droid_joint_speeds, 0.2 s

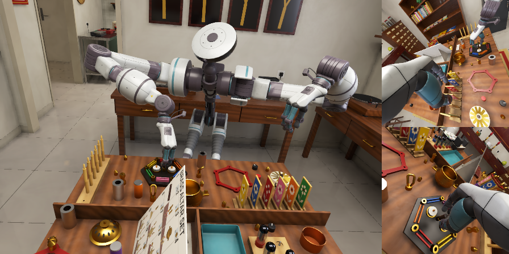R joints -29 132 60 130 62 -58 63, 640 -107 834, -2 -14 -99, 89 45 -8, 24, tips 21 35 153, 30 80 155, 6 81 154. L joints 131 81 -64 111 110 -81 -10, 617 399 1091, 0 0 -100, -71 70 0, 39, tips 21 -28 153, 30 -87 155, 5 -88 155. Torso joints 271. Base. Camera 1547 155 1475, -88 -15 -44, -21 97 8

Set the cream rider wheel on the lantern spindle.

[0.34, -0.03, 0.09, -0.03, 0.48, -0.06, -0.24, 0.79, 0.000, 0.000, 0.000, 0.000, 0.000, 0.000, 0.000, 0.000, 0.000, -0.13, 0.13, -0.03, 0.11, -0.01, 0.14, -0.07, 0.53, 0.000, 0.037, 0.000, 0.000, -0.034, 0.000, 0.000, -0.038, 0.000, 0.000, 0.000, 0.000, 0.00]
